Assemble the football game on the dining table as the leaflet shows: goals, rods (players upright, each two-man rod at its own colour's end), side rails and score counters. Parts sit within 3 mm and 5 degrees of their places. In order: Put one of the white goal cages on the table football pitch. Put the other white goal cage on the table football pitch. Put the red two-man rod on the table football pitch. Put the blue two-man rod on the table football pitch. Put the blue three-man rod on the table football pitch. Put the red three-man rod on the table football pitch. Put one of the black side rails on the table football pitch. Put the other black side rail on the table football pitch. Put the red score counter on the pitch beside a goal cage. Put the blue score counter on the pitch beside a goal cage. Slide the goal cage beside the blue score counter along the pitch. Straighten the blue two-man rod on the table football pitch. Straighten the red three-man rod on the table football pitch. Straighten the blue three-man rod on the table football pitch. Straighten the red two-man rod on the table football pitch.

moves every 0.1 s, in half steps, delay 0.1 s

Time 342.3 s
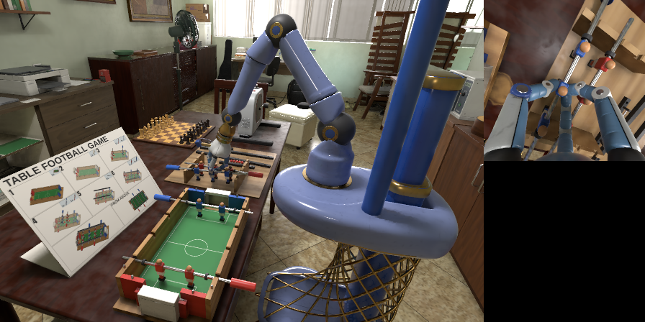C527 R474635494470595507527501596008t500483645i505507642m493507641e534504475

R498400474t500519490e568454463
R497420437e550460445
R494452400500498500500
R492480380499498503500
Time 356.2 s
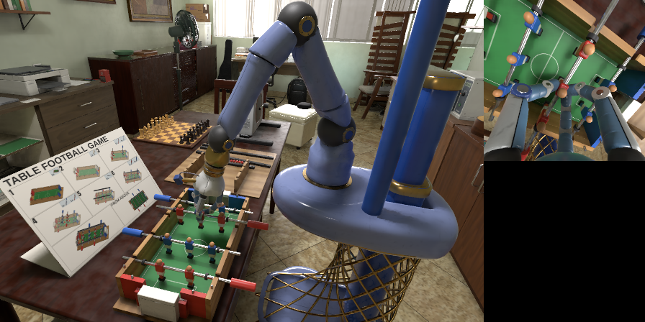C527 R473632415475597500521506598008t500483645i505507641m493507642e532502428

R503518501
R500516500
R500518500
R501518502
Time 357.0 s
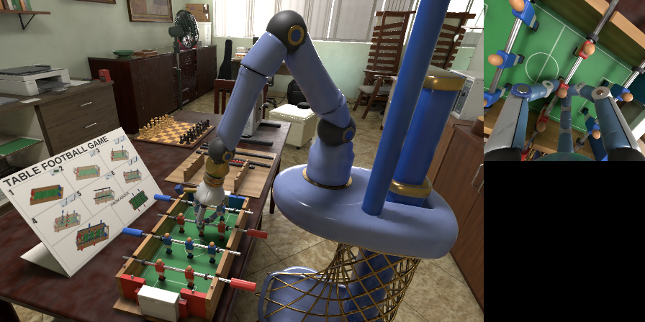C527 R473640415475597499521506597008t500483645i505507641m493507642e526507425

hold
Rt500515493i491491493m510491493
R500496500t500505498i497497498m504497498
Rt500499500i501500500m499500500
R500496500i501501500m499501500
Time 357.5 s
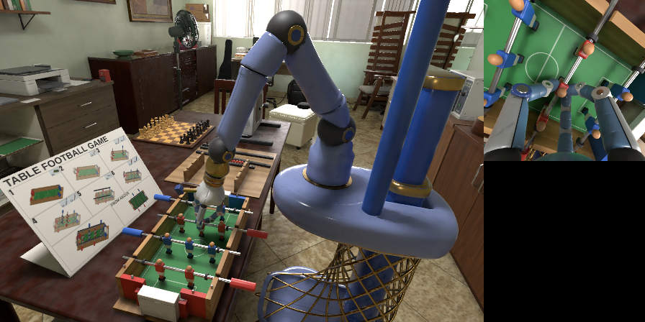C527 R473640415475597499521506597010t500481646i506508642m493508642e526507426

Rt500499500i501501500m499501500
Rt500499500i502501500m498501500
R500498500t500494500i507503501m494503501
Rt500492500i512505503m489504503
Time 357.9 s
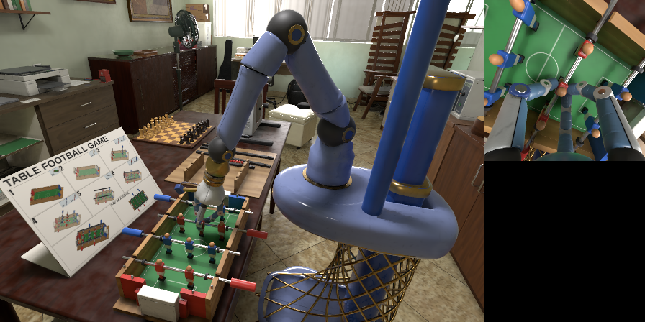C527 R473639415475597499521506597016t500478646i509509642m490509643e526507426

Rt500494500i513504503m488504503
Ri510503503
R500486500t500501500i506501502m495501501
R501460502t500501500m497501501
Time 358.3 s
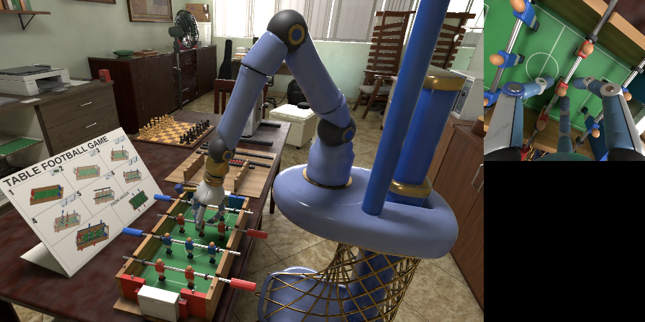C527 R473638415475597499521506597036t500472646i522513646m478513645e527506426

R502430508
R503404519503500501500
R507412548
R513446590504502500500
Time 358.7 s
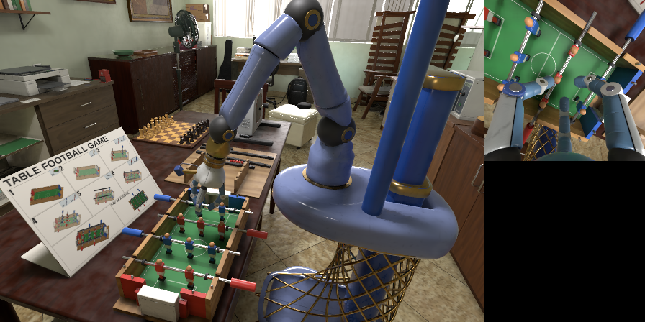C527 R473623418474597500521506598037t500473646i523513646m477514646e536499431

R515480621504506500500e527482558
R517496629505506502500
R518500628507504501500
R518500628506504499500
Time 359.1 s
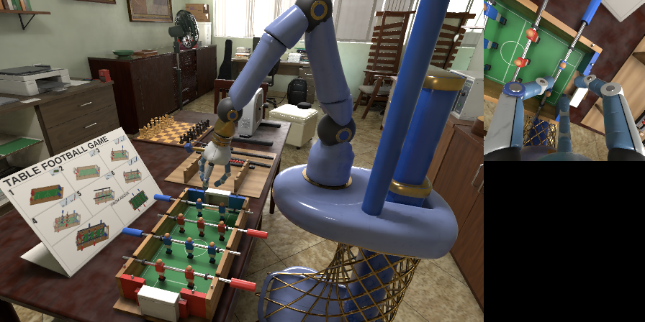C527 R477619442474596503524503597037t500473646i523513646m477514646e543494443

R517500630506506499500
R517498630
R518498628504504498500
R517500629502506495500
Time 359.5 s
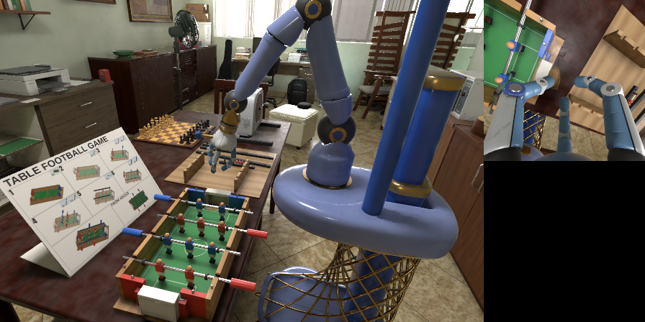C527 R481619470474596507527501596037t500473646i523513646m477514646e546493453

R517500629501506493500
R517500629501504493500
R517498629500504491500e494518564
R515500630499504489500
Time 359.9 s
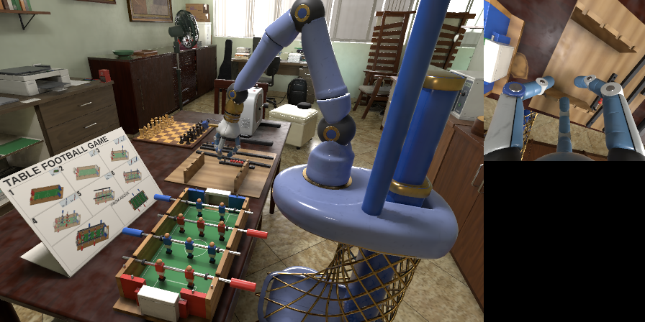C527 R484619497479598507530499595037t500473646i523513646m477514646e545495465

R516500631496504488500
R517500629495504487500
R517498629495504487500
R516500631495504487500
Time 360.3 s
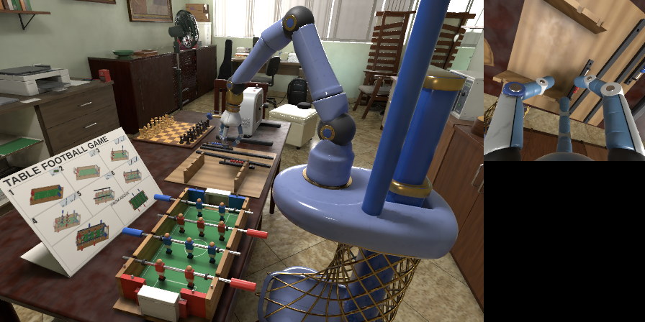C527 R488619528490599503533500594037t500473646i523513646m477514646e541504483

R517512624495504487500
R516530613496504488500
R509554588497504490500
R505578554
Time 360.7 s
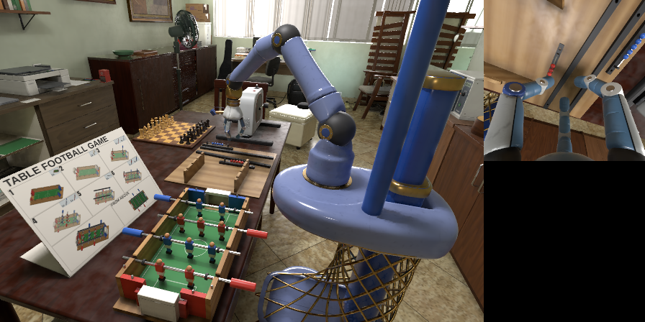C527 R492625552499600499536501593037t500473646i523513646m477514646e535518498

R501582524
R499570507503500501500
R499552498e492524515
R499530498502500499500e498514510
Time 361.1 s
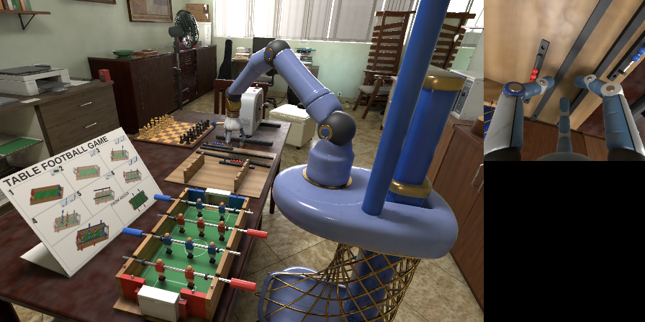C527 R492639555500600499536501593037t500473646i523513646m477514646e532526503

R499514498
R499508498
hold
hold
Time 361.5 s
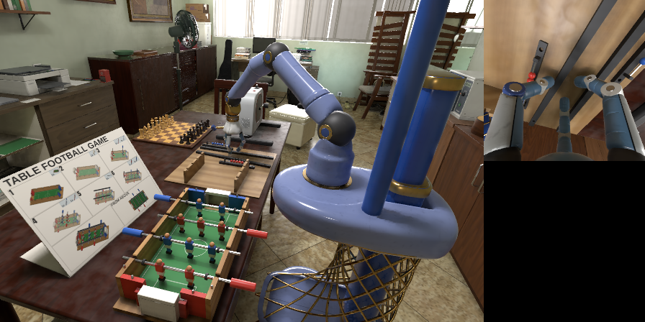C527 R492642555500600500536500593037t500473646i523513646m477514646e531528505

hold
R500518500
R499538498
R499544498
R499540498
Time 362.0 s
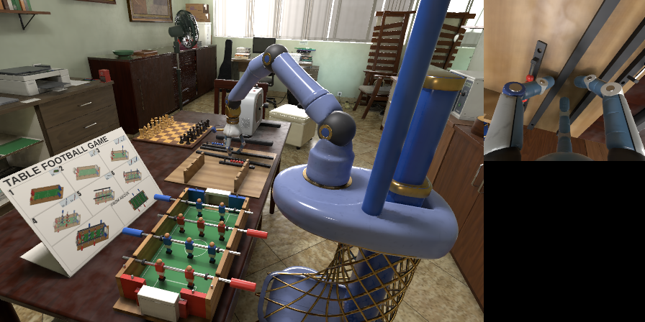C527 R492646554500600500536500593037t500473646i523513646m477514646e530530506

R500528500
R500516500
R500506500
hold
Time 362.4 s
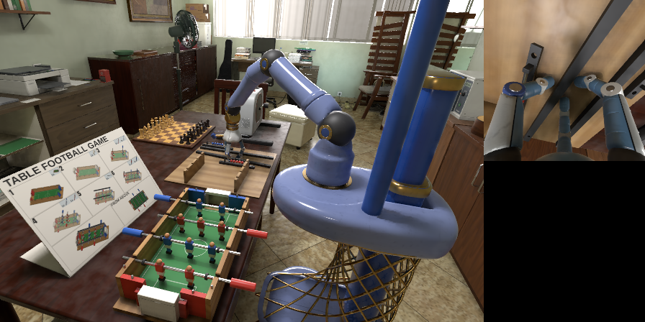C527 R492652554500600500536500593037t500473646i523513646m477514646e529534507

Ri501500501
hold
Rt500502501i499499501m501499501
Rt500507500i494496500m506496500
Rt500511500i490494500m510494500
Rt500506500i495497500m506497500
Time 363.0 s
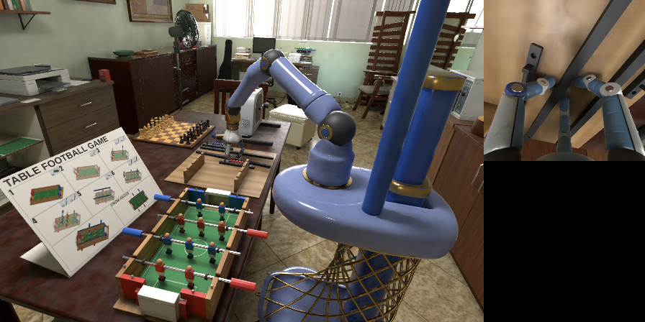C527 R492652554500600500536500593030t500478647i520511647m480512647e529534507

R502502499t500507497i490494495m510494495
Rt500515492i481489488m517489489
R500498500t500520488i477485483m522486484
R500472500i482487487
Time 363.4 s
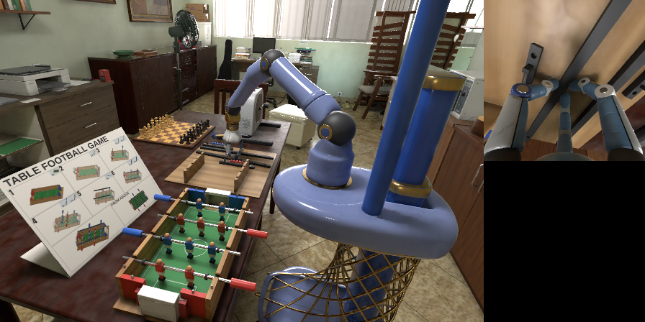C527 R492652554500600500536500593015t500482646i511509644m489509644e529534507

R500442500t500521489i487486490m513487490
R502408499i488486491
R500386496
R497384477498492501500
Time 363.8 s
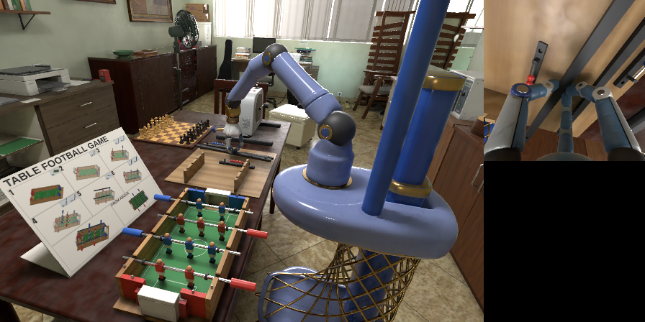C527 R492638554500600500536500593010t500482646i505509642m493508642e533523502

R494398449498484501500i489485490m512486490
R489438413499472498500
R484478385499462498500
R481498371497458499500
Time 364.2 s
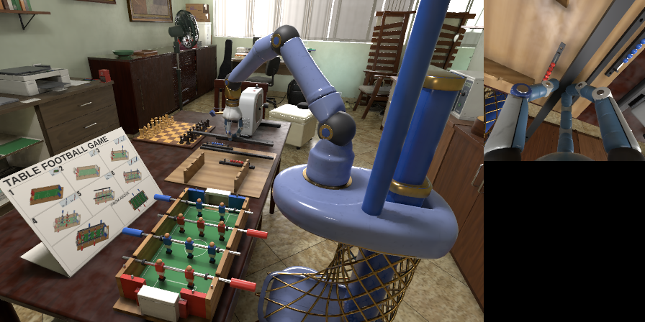C527 R491621544499600500525500597009t500482646i505508642m494508642e536513493

R482500368496458497500i489484490m511485490e509464452
R482498368496458497500
R480498369497458499500
R475500369497458499500
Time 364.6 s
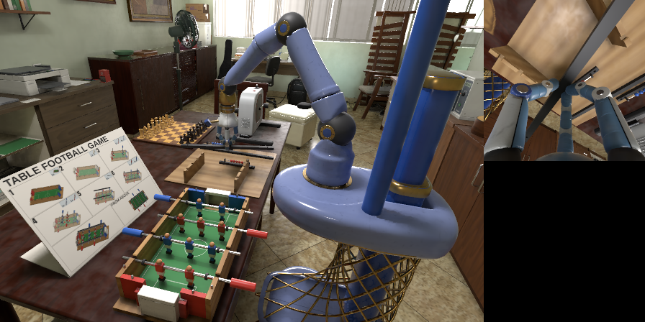C527 R486621513500600499491501600009t500482646i505508642m493508642e538503479

R474500370497458499500i491484490m510485490
R468500372497458499500
R465498374497458499500
R458500375497458499500
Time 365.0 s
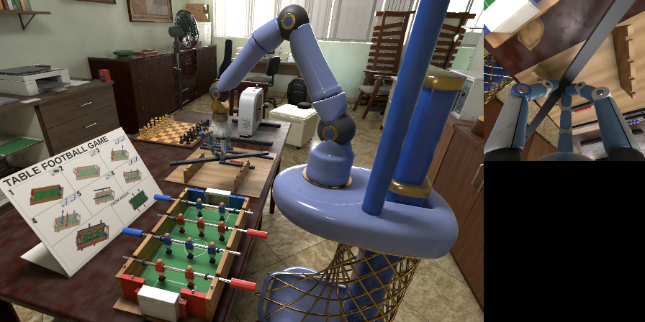C527 R480621486501600499461502592009t500482646i505508642m493508642e535501470

R454500375497458499500
R449500378497458499500t500522488i492483491m509485491
R443498381497458499500e459520476
R441498384497458499500
